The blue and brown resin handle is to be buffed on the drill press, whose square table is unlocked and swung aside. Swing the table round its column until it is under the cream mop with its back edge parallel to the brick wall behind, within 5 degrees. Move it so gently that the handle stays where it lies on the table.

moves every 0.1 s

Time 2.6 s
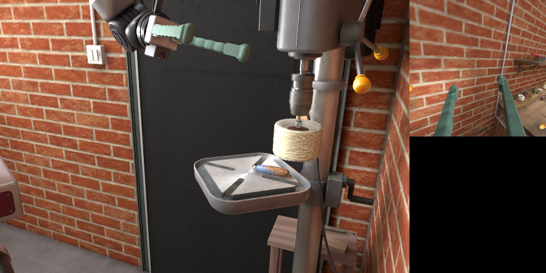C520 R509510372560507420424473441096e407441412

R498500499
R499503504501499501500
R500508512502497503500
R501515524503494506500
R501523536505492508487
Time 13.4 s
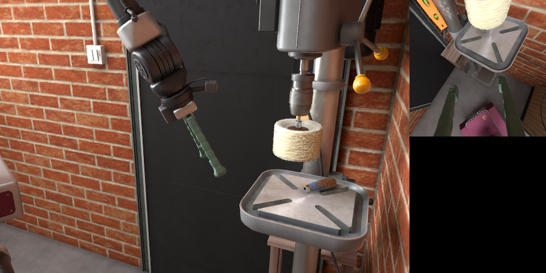C520 R509581427543590512528500404096e423452419

done
